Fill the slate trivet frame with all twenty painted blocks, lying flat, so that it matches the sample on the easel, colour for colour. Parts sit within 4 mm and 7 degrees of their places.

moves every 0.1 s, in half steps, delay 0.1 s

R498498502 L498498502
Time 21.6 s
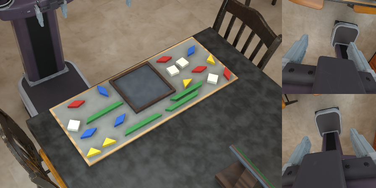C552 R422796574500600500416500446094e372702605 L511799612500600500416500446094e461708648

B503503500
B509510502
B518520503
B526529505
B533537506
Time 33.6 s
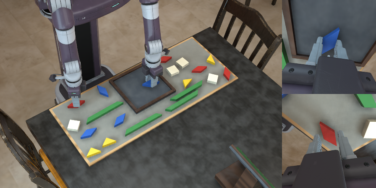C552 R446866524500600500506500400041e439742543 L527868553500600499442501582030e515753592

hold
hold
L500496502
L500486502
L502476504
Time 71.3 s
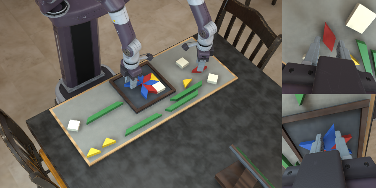C552 R503864548500600500441500581030e474746567 L585866579500600500498500400041e549758611

R498518502 L498512500
R500514504 L498508502
R502506504 L498504502
R502502504 L498502502
R500502504
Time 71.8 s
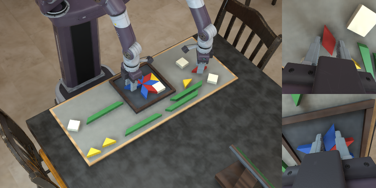C552 R504868548500600500441500581030e475750567 L585870579500600500498500400041e550761611

R498502502500500500510 L498500500500500500482
R498500500500500500504
hold
hold
R498496502 L498496502
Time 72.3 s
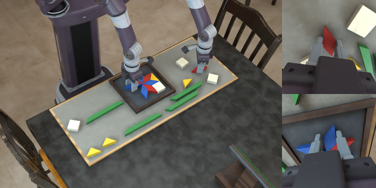C552 R504869548500600500441500581034e476750567 L585870579500600500498500400030e550762611

R498486502 L498486502500500500504
R496476500500498500507 L498474500
R487472493500496500500 L492466497500498500500
R475474482500492500506 L482462495500496500500
R459484466500486500500 L459460481500490500500
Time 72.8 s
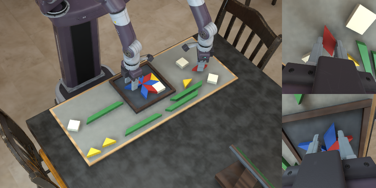C552 R504866548500600500440500580041e474747567 L585867579500600500499500400030e549758611

R444494453500480500507 L431462466500484500500
R423498437500472500500 L404476454502478500500
R410498424500466500500 L384490444502472500500
R404498420500464500500 L378498442500470500500
R404500420500466500500 L378498442498472500500
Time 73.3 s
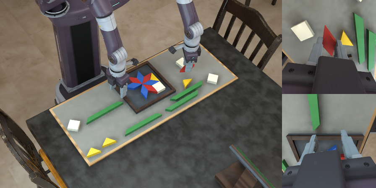C552 R487863533500600500424500565054e464744557 L565859569500600501516501401030e537749605

R402498420498466502500 L376498441500472502500
R402498422498464502500 L377498440500470502500
R404498420498464502500 L377498440500470502500
R406498422498466502500 L380500444498472500500
R413500431500468502500 L390502449498474500500
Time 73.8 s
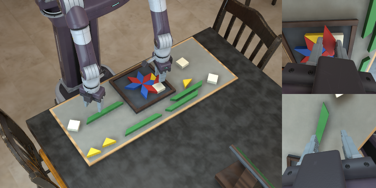C552 R465863514500600500409500541054e447746544 L537859554501600501539501408030e518749595

R425502438498472500500 L406504454498478502500
R444506453498478500500 L429508466500482502500
R462508469498486502500 L450510476500488502500
R481510482498492502500 L473510488498494502500
R493510493 L490510497
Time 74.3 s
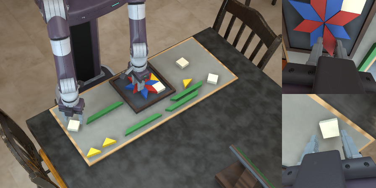C552 R445865497501600500401501516054e435751537 L511861541500600501557501418030e504754589

L498506502
L500502502500498500500
hold
L500498502
hold
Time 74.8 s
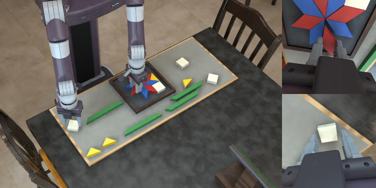C552 R444866496500600500401501515054e434752536 L510863540500600501559501419030e503755588

hold
R502498504 L502498504
hold
R502496504 L502498504
hold
hold
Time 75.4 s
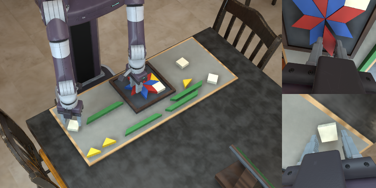C552 R445866496500600500401500515054e434752536 L510863540500600501559501419030e504755589

hold
R502504502 L504502502500502500500
R504510502 L506508502
R504512500 L504512502
R502510500 L502512502
R500510502 L502510504
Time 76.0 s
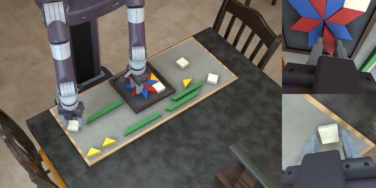C552 R445869496500600500401500515054e435754536 L511865540500600501558501419030e504757588

R500508502 L503508508
R502504502 L505504510
R502502504 L505502508
L503500506
R500500504500498500482 L502500504500500500510
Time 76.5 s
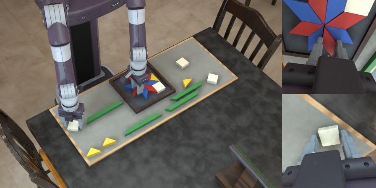C552 R445871496500600500401501515054e435756535 L511867542500600501558501419030e505758588

L502498502500500500504
hold
R500498502
R500496502
R500486502 L500488502
R500474502500500500504 L502476504
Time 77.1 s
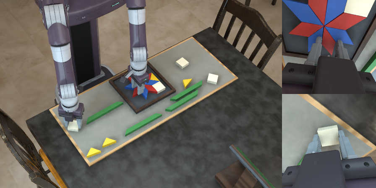C552 R445871496500600500401500514043e435756535 L512867542500600501558501419034e505758588

R503466506 L509472507498498500500
R511462513500496500500 L519480510500496500503
R529460535500488500500 L535488511500494500500
R548464554500480500500 L551496516500492500500
R566476576500472500500 L570498522500488500500
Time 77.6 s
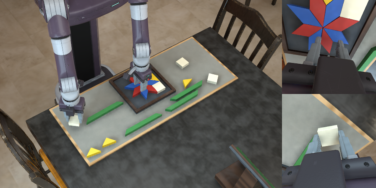C552 R447864498501600499401501512043e436748539 L514862543500600501560500420037e507754590

R579490591502468500500 L580498527500484500500
R584498597502466500500 L586498527500484500500
R584500597500464500500 L586498527500484500503
R584498597500464498500 L586498527500484498500
R584498599502464498500 L586498527500484498500
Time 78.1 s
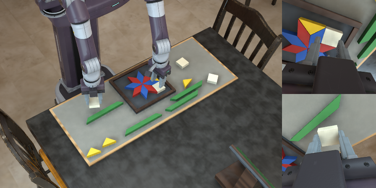C552 R467860521500600499402500481043e450741550 L536862549499600501570501429040e520754593

R584500599502464498500 L586498525500484498500
R584500595502464498500 L584498525500484498500
R577500587502468498500 L576500522498486498500
R564504578502472498500 L567504520498488500500
R547508560500478498500 L549506516500492500500
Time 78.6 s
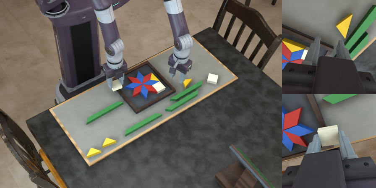C552 R487860544500600499411500454043e466739565 L557862555500600500579501439040e533756598

R533510543500484500500 L533508511500494498500
R518510524 L518510505
R509510509500496498500 L506510502500498498500
R502508502 L500506502
hold
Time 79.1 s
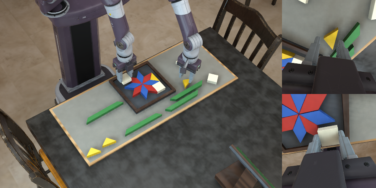C552 R496863556501600499419500441043e472741571 L567865559500600500583500444040e538760600

R498498502
hold
hold
hold
R496500500 L498498500
L496498500
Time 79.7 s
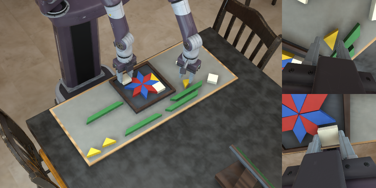C552 R496863556501600499419500441043e472742571 L567865559500600500583500444040e538760600

hold
R498498500
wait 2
R500502500 L500504500
R500506500 L502510500
R500510500 L502512500
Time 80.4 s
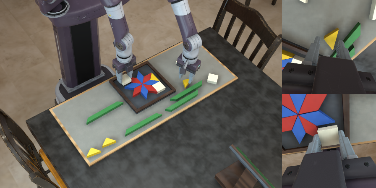C552 R496864555501600499419500441043e472742571 L567866558500600500583500444040e538761600

R500512500 L500512500
R500512500 L498510500
R502508500 L498508502
R502504500 L498506502
R502502500 L500504502
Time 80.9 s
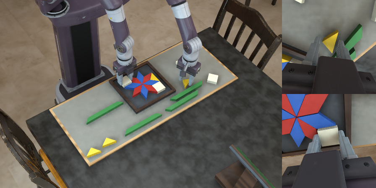C552 R497867555501600499419500441043e473745570 L568869558500600500583500444040e538764599

hold
R500500500500500500510 L498498502500500500483
R500500500500500500504 L498498500
hold
hold
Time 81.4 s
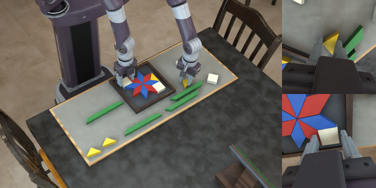C552 R497868555501600499419500441053e474746570 L568870558500600500583500444030e538764599

R498496502 L498496502
R498486502 L498486502
R496476500500502500500 L498476502
R495474490500506500500 L496466502500502500500
R490478477500514500496 L488462499500508500500
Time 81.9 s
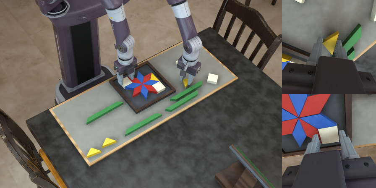C552 R497865555501600499419500441047e473744570 L568868558500600500583500444030e538762599

R483486458498524500500 L472460494500522500500
R477494438498534500500 L455464490500536500500
R469498417496546500500 L439476485500552500500
R464498403494556499500 L427490482502562500500
R460498398494560499500 L421498483502564500500
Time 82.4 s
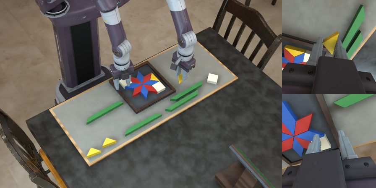C552 R493862542501600498407500464043e468743563 L559859556501600500566499425030e532754599

R461498396494560499497 L421500483500566502500
R462498397494558498500 L423498482500566502500
R462498397492558497500 L423498484500566502500
R462498397492560497500 L423498484500564500500
R462496397492560497500 L421498483500564500500
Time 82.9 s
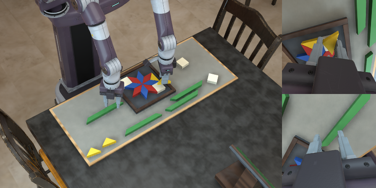C552 R484862514500600494401501517040e459748550 L539859550501600500511500401030e521751595

R462496397492560497500 L421498483500566502500
R462498397492560495500 L423498482500566502500
R462498397492560495500 L425498484500566502500
R464498399492558495500 L425498484500564500500
R467498409492552495500 L431500484500558500500
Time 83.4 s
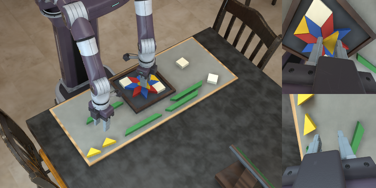C552 R475862486499599490425506566040e451759539 L518859545501600500452500412030e508750592

R472502421492546495500 L441504487502550500500
R479506440492536495500 L454506492500538502500
R487508461494524498500 L470508496500526502500
R494508479496514498500 L484510499500514502500
R499510492 L494512501500506500500
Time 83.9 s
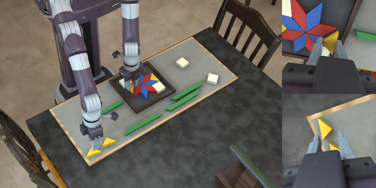C552 R468864467498599486454511588040e447775532 L504861541501600500421501439030e500753589

R500506498498502500500 L498506502498502500500
hold
hold
hold
hold
hold
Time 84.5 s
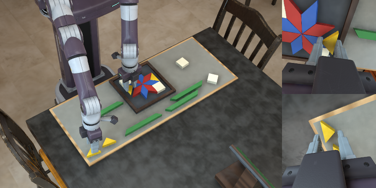C552 R468866465498599486457512590040e446778532 L503862541501600500419501442030e499754589

R502496504 L502498504
L504498504
hold
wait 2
R504504504 L502504502
R506510502 L504510500
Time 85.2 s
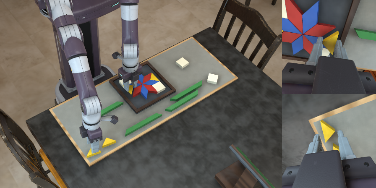C552 R468866466498599486457512589040e446778532 L503862541501600500419501441030e499754589

R504514502 L504514500
R502516504 L502514502
R500512504 L502510504
R500510504 L502508504
R500506502 L504504504
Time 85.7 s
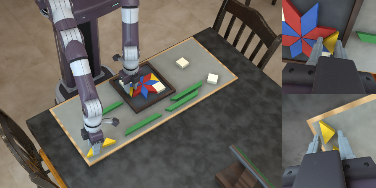C552 R469870466498599486457512590040e447782532 L504866541501600500419501441030e500757588

R500504504 L503502506
R500500504
R500500504500500500483 L502500504500500500510
L500500502500500500504
hold
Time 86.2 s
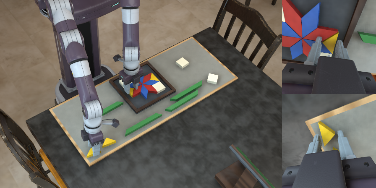C552 R469871465498599486457512590040e447785532 L505867542501600500419501442040e500757588

hold
R499502506 L502496502
R499492506 L502486502
R499480508 L502476502500500500507
R503466508 L509474509
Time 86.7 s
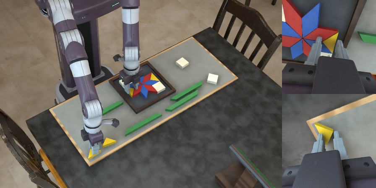C552 R469870465498599486457512590023e447784532 L505866542501600500419501442034e500757588

R509458517 L519478518500500500507
R525458536500498500500 L534488529500498500500
R545462558500494500500 L547494538500498500506
R565476582500494502500 L564498552500496500500
R576490597500494502500 L575498560500496500500
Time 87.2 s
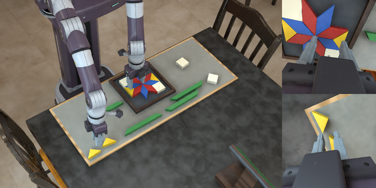C552 R474861472499599485455513589023e450768535 L511862547501600500419501441054e504751591

R582498603500492500500 L581498565500496500500
R580498603502492500500 L581498563
R580498605502492500500 L581498563502496500500
R582498603502492500500 L581498565502496500500
R584500605502494500500 L581498563500496500500
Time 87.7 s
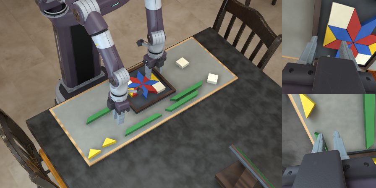C552 R494860498499599485450513585023e463756548 L532862563500600500421500438054e518746599

R582500603500494500500 L579500565500496498500
R582498603500492500500 L581498563500496498500
R580498601502492500500 L579498563502496498500
R572502594502494500500 L574502556502496498500
R563504582500494498500e541506542 L562504549e527506516
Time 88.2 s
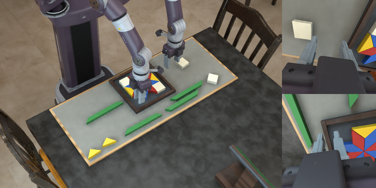C552 R513860523499599484445512582023e476754563 L551862578500600499423499436054e533744608

R547508562 L547506536500498500500
R533510543502496498500 L532508525500498500500
R516512523 L517510513
R505510508 L505510506
R500506502500500500500 L500506502
